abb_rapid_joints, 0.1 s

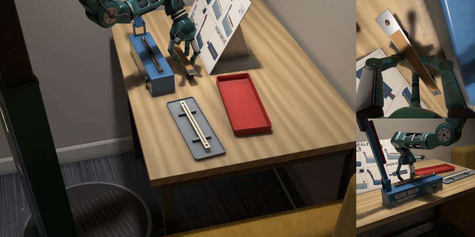R joints -8 18 73 -40 -87 -97, 495 -11 53, -1 0 -100, -27 96 0, 47, tips 0 -37 152, 19 11 153, -32 18 153. Torso joints 812. Base. Camera -358 -1425 1056, 39 69 -61, 85 -53 -5
MoveAbsJ [-8.3,18.1,73.2,-39.8,-86.7,-96.6], vmax, fine, tool0;
g_MoveTo 46.6;
Set_thumb [0.0,-36.5,152.4];
Set_index [18.6,10.8,153.3];
Set_middle [-31.9,18.4,152.8];
Set_torso [812.3];
Set_base [0.0,0.0,0.0];

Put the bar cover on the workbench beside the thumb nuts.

MoveAbsJ [-8.3,18.6,67.6,-40.1,-82.7,-93.3], vmax, fine, tool0;
g_MoveTo 31.9;
Set_thumb [0.0,-34.4,151.9];
Set_index [3.4,2.2,145.7];
Set_middle [-30.4,17.8,152.3];
Set_base [0.2,0.0,0.0];
